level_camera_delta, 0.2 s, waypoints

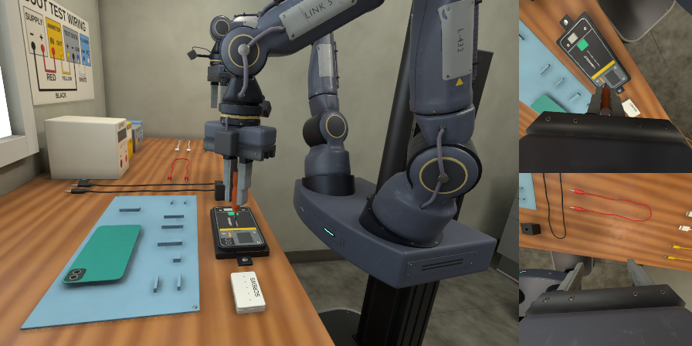R -130 47 941, -1 100 0, -45 -1 89, 80. L -27 170 451, 0 100 0, 87 0 -50, 13. Camera 1085, 2 27 96, 100 -7 0

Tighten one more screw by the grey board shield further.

R500500500500501500500 L492502504500406500487
